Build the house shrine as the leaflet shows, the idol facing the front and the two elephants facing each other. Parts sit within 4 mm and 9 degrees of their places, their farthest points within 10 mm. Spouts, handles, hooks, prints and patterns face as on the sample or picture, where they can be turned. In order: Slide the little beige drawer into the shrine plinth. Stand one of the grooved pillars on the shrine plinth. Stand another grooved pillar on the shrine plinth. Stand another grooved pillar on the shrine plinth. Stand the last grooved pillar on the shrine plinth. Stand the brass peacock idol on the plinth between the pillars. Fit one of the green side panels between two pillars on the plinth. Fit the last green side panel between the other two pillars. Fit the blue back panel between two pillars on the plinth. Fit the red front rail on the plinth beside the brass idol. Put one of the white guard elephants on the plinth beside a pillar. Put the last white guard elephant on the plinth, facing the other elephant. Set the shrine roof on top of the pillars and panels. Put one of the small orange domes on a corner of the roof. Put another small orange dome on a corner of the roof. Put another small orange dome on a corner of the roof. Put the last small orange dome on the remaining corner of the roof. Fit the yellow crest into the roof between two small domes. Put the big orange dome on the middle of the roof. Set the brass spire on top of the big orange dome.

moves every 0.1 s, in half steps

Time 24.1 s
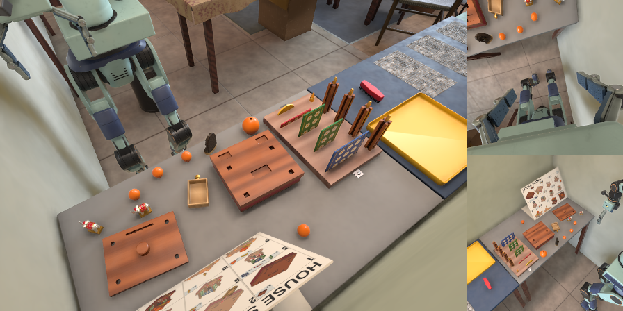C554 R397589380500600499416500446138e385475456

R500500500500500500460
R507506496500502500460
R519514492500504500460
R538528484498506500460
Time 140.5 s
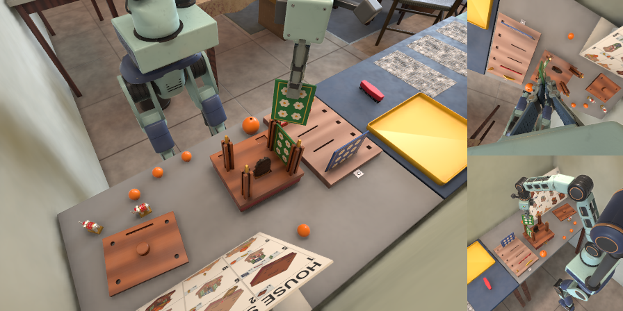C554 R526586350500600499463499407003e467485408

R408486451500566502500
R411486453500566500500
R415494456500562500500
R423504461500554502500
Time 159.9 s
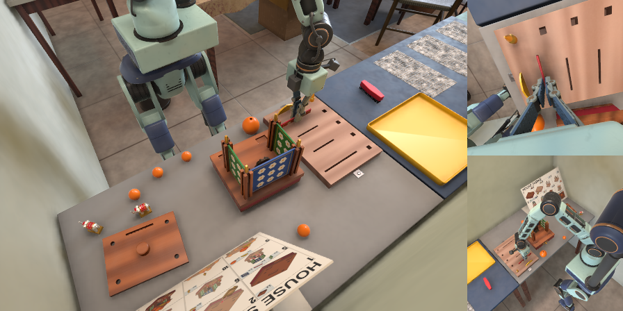C554 R547653397501600500554500416004e500508403

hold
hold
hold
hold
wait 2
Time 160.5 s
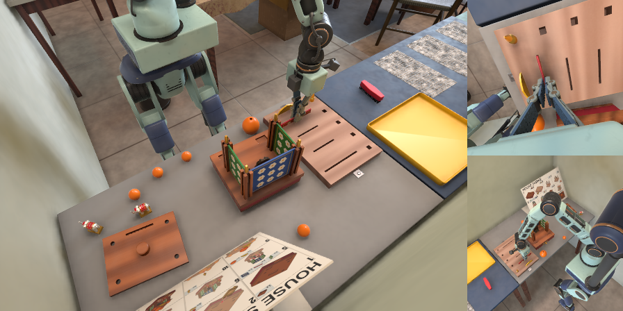C554 R547653397501600500554500416003e500508403

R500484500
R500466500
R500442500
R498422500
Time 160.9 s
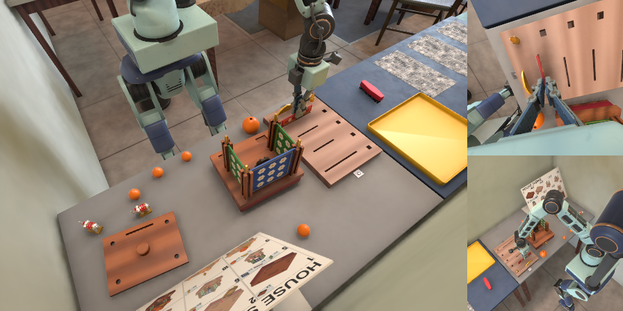C554 R547646396501600500554499416005e496504404

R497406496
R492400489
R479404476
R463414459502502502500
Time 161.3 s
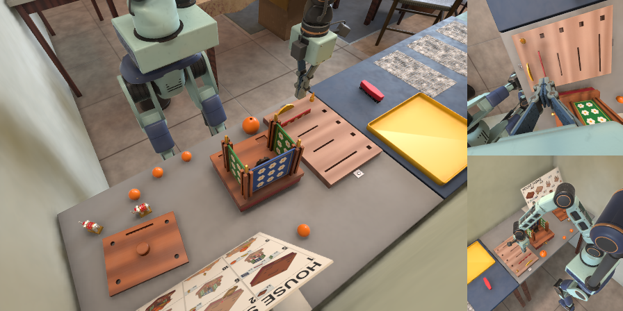C554 R545625394501600499554499416000e483493408

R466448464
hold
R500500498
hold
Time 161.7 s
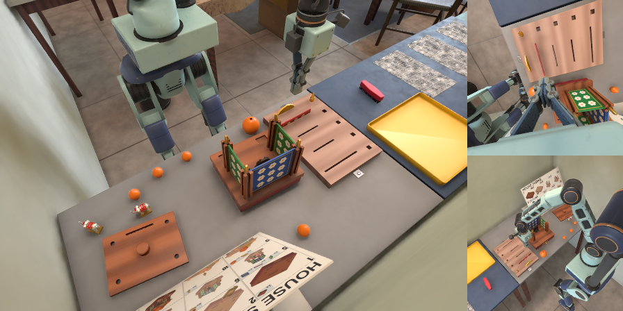C554 R540618389501600500553500415000e477489408

hold
hold
R505514505500500500518
R508530511
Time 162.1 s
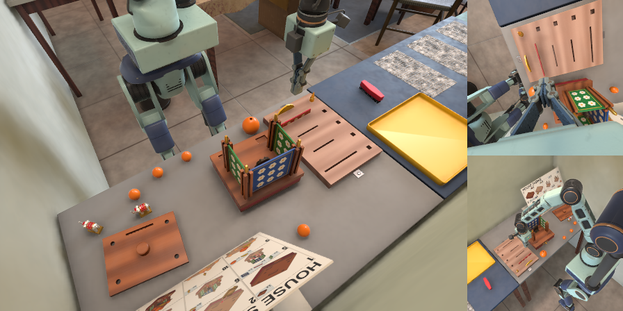C554 R540618389501600500553500415000e478490407

R513552516
R519568521
R523574524
R521572522
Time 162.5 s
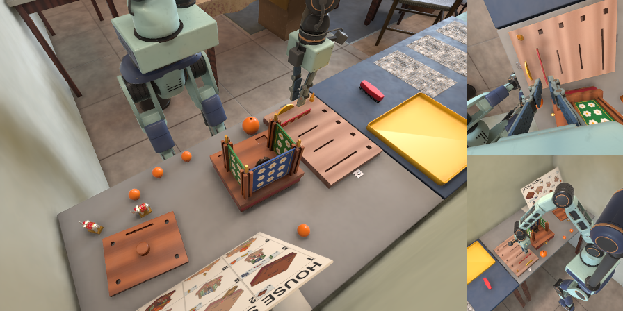C554 R544633394500600500553500416018e487497405

R513558516
R508544511500498498500
R505528505
R502518502
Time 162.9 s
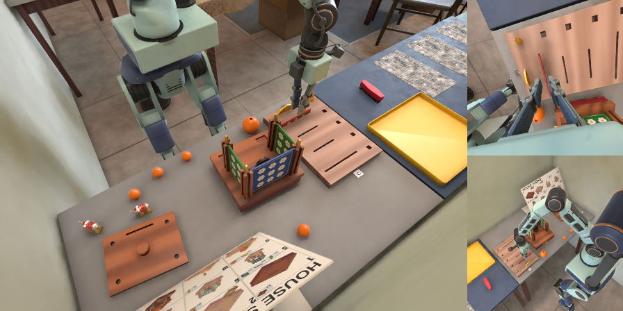C554 R547643397501600500554500416018e494503404

hold
R500502500
hold
hold
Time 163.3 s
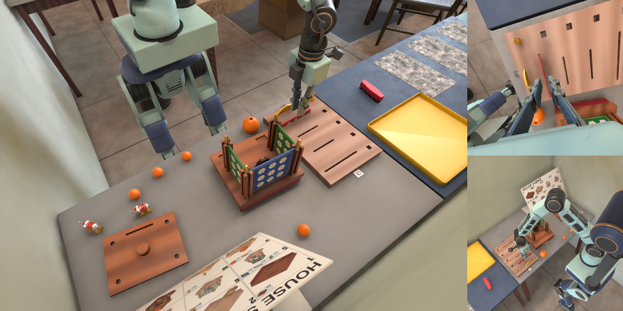C554 R547644397501600500554500416018e495503404

R500514500498500500500
R500528500
R500534500
R500532500
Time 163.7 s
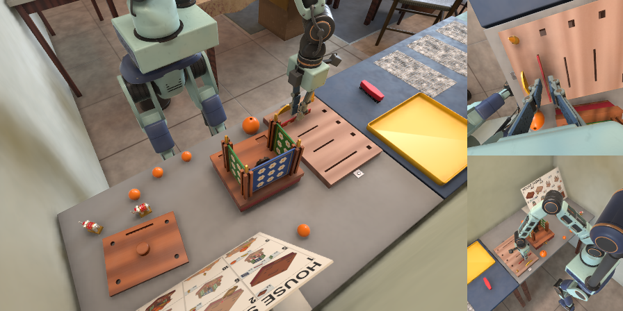C554 R547650397501600500554499416018e498506404

R500524500
R500516500
R500508500
hold
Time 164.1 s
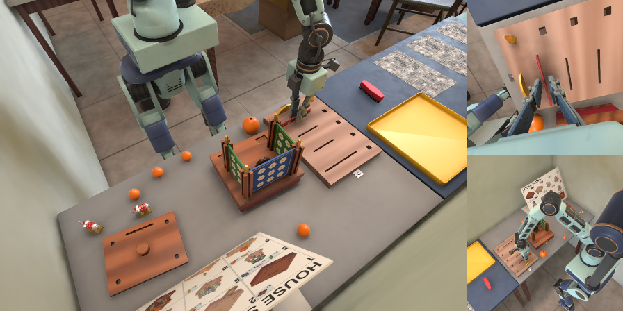C554 R547653397501600500554499416018e500508403

hold
R500500500500502500482
hold
hold
hold
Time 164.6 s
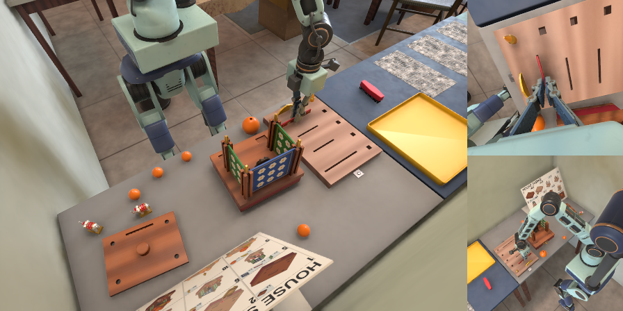C554 R547653397501600500553499415004e500508403

hold
hold
hold
hold
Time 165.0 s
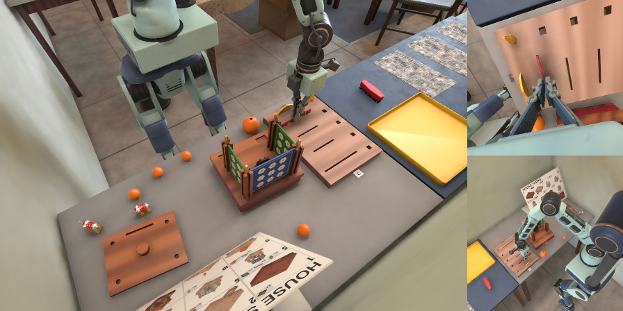C554 R547653397501600500554499416003e500508403

R500484500
R500464500
R500440500
R498422500
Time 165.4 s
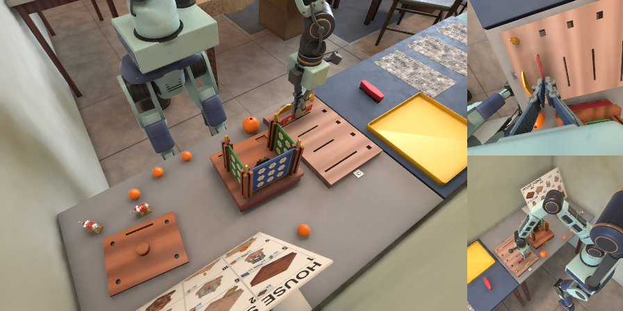C554 R547645396501600499553499415003e496504404

R498406498
R492400489
R477404476
R463414459
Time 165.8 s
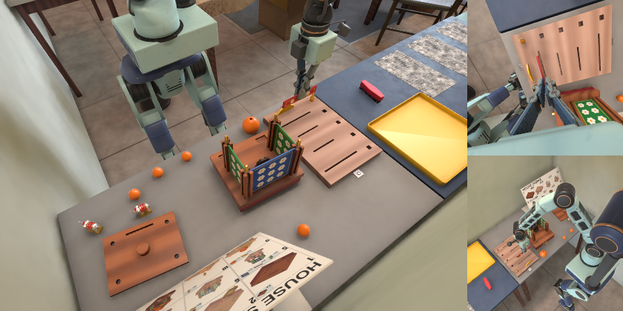C554 R544625394501600499553499415003e483492408

R448434443500502502500
R439452431500504502500
R433466424500504502500
R429472423500504502500
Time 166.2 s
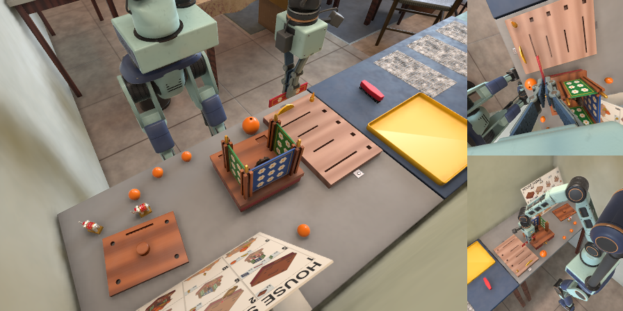C554 R534614382501600499552499415003e470486408

R429472423500504502500
R431472424500504500500
R433474424500504500500
R437478431500504502500
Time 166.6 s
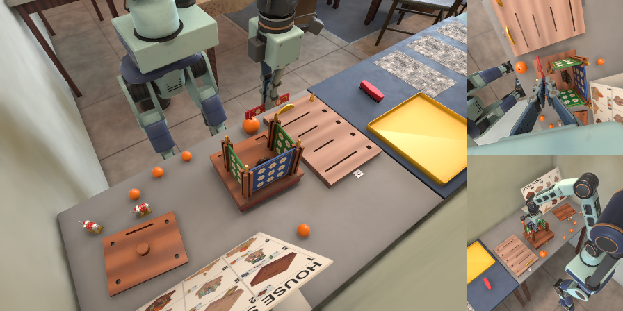C554 R516607364501600500549499413003e460484407

R450490445
R463506459
R481524477
R494534491
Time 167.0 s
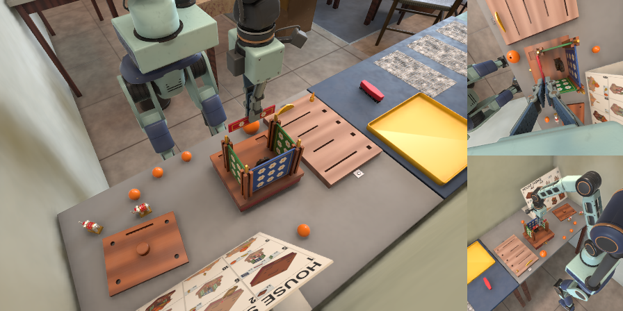C554 R508608355500600500548500412003e458485404

R500532500
R500520502
R500508500
hold
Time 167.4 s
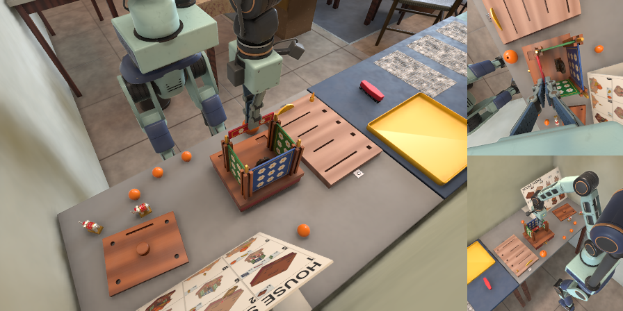C554 R508612354500600500548500412003e459486401

hold
R500502500
R500506500502502502500
R502510500
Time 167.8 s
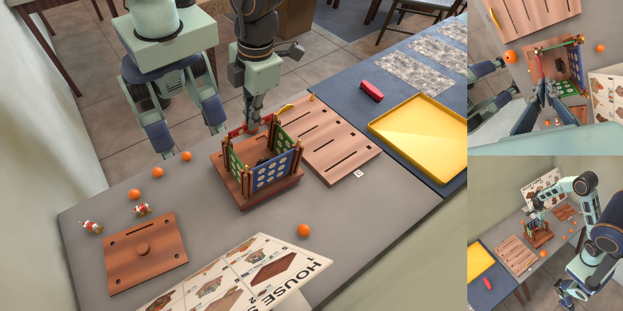C554 R508613354499600501547501412003e460487401

R502510500502500502500
R500508500
R500506500
R500506500
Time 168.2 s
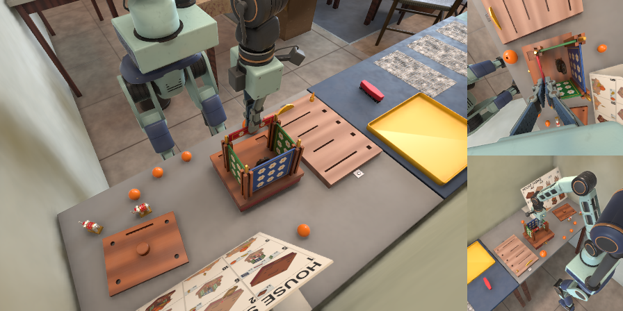C554 R508615354499600501548502412003e460488399

hold
hold
hold
R500518502
R500538500
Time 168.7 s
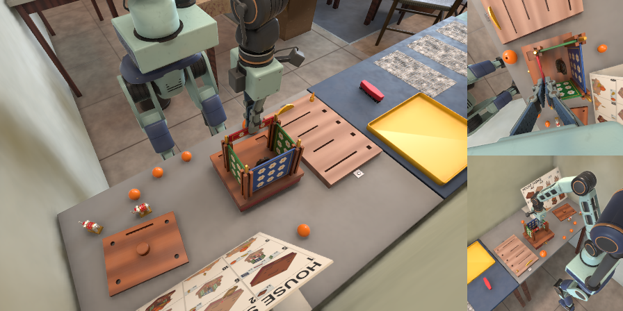C554 R508617355499600501548502412003e461488398

R500558500
R500570500
R500574500
R500574500
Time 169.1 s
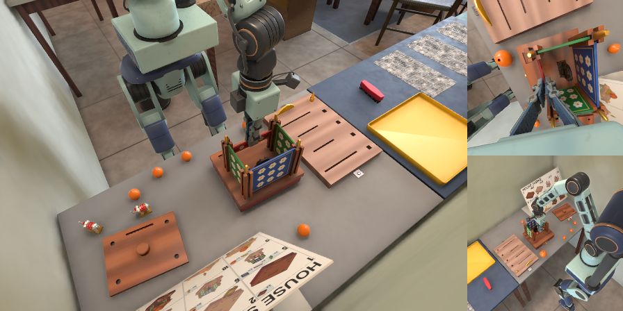C554 R508631354499600502548502412003e466494391

R500564500
R500548500
R500530500
R500518500
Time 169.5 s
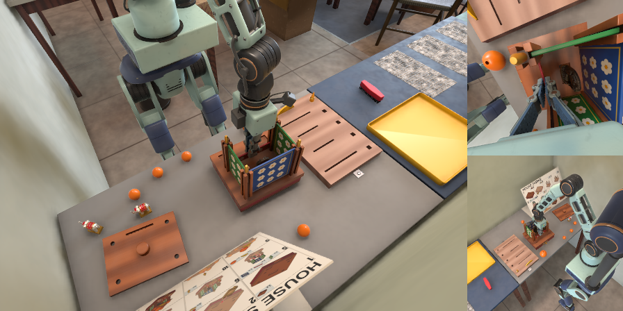C554 R508642354499600502548502412003e470500386

R500510500
hold
hold
R500500500500500500510
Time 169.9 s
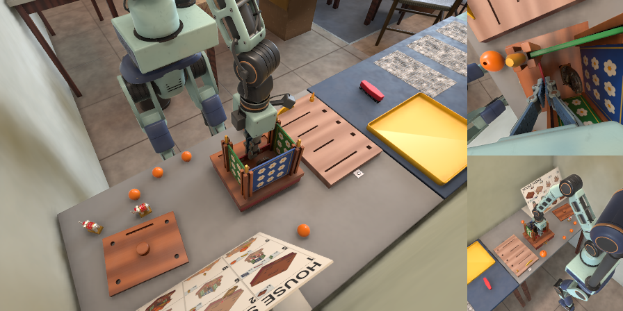C554 R508643354499600501548502412003e471501385

R500500500500500500509
hold
hold
hold
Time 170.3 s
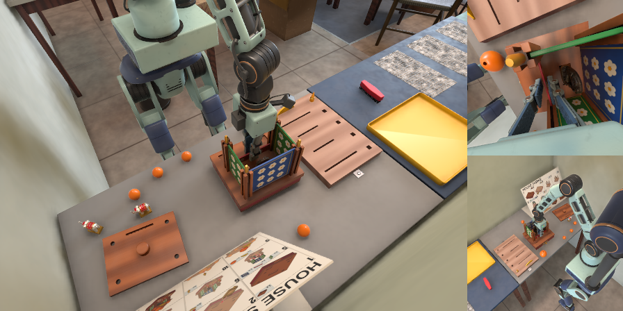C554 R508643354499600501548502412015e471501385

hold
hold
hold
hold
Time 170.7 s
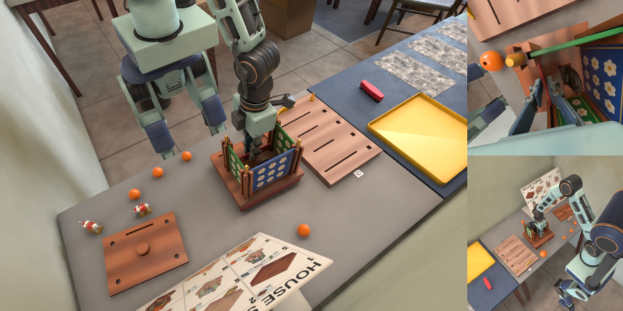C554 R508643354499600501548502412015e470501385

hold
R500484500
R500462500
R500436500
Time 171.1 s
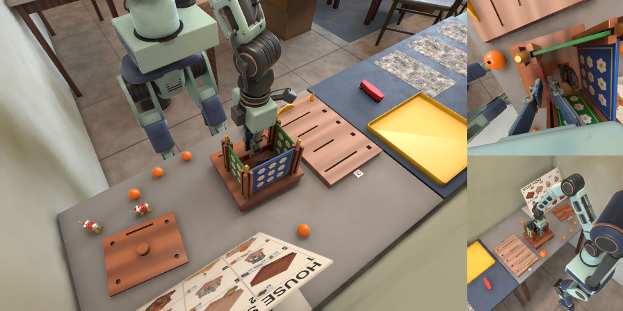C554 R508639354499600501548502412015e469499387

R500414500502500500540
R500400500502500500540
R498396500500502500540
R491396496500506502538
